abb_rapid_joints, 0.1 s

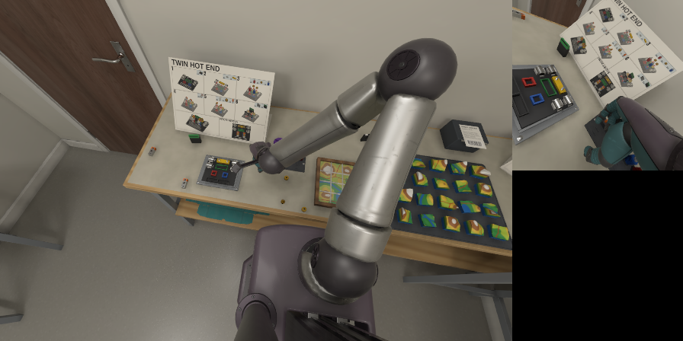R joints 9 50 46 129 44 -42 -60, 415 217 75, 4 -3 -100, 91 42 3, 30, tips 15 13 124, 15 72 125, 7 43 74, -10 40 66, -22 39 60. Torso joints 774. Base. Camera 6 164 790, 46 6 -88, 14 -99 0
MoveAbsJ [9.1,49.7,46.3,129.0,43.6,-41.7,-59.6], vmax, fine, tool0;
g_MoveTo 29.6;
Set_thumb [15.0,12.9,124.2];
Set_index [15.1,71.9,125.4];
Set_middle [6.5,43.2,73.7];
Set_ring [-9.7,40.4,66.3];
Set_little [-21.5,38.9,59.7];
Set_torso [774.1];
Set_base [0.0,0.0,0.0];

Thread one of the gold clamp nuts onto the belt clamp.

MoveAbsJ [26.4,49.3,46.9,134.0,24.1,-30.1,-63.4], vmax, fine, tool0;
g_MoveTo 19.6;
Set_thumb [15.0,22.9,124.2];
Set_index [15.0,69.6,125.5];
Set_middle [6.5,43.7,73.7];
Set_ring [-9.7,40.5,65.7];
Set_little [-21.3,38.9,59.7];
